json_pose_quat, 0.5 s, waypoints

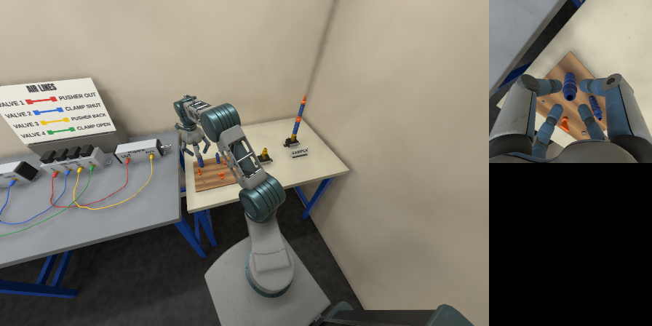R 686 19 126, 0 -1 -100, -24 -97 0, 45, tips 0 -32 157, 33 0 157, 0 33 157, -33 0 157. Base. Camera 8 123 742, 58 -34 -74, -50 -86 0
{"arm": {"position": [0.686, 0.019, 0.126], "rotation": [0.003, 0.993, -0.119, 0.001], "gripper": 0.045, "thumb": [0.000, -0.032, 0.157], "index": [0.033, 0.000, 0.157], "middle": [0.000, 0.033, 0.157], "ring": [-0.033, 0.000, 0.157]}, "base": [0.000, 0.000, 0.000]}

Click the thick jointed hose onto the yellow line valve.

{"arm": {"position": [0.686, 0.019, 0.086], "rotation": [0.002, 0.993, -0.119, 0.002], "gripper": 0.029, "thumb": [0.000, -0.022, 0.157], "index": [0.026, 0.000, 0.157], "middle": [0.000, 0.025, 0.157], "ring": [-0.023, 0.000, 0.157]}, "base": [0.000, 0.000, -0.001]}
